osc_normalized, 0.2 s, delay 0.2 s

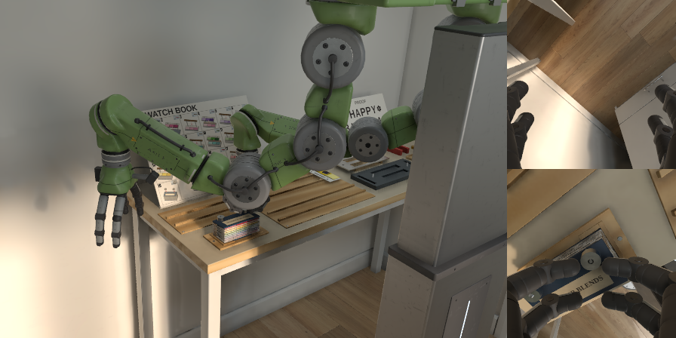R 418 143 62, -6 3 -100, -50 -87 0, 18, tips 18 -17 131, 18 17 130, -18 17 130, -18 -17 130. L 382 509 143, 0 0 -100, -72 69 0, 126, tips 18 72 147, 18 -72 147, -18 -71 147, -18 71 147. Base. Camera -591 863 711, 74 -55 -39, -58 -82 4

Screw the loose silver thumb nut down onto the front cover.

[0.005, -0.041, -0.003, 0.000, 0.001, 0.606, 0.71, 0.000, 0.000, 0.000, 0.000, 0.000, 0.000, 0.000, 0.000, 0.000, 0.000, 0.000, 0.000, 0.000, 0.000, 0.000, 0.000, 0.000, 0.000, -1.00, 0.000, 0.000, 0.000, 0.000, 0.000, 0.000, 0.000, 0.000, 0.000, 0.000, 0.000, 0.000, 0.000, 0.000, 0.000]
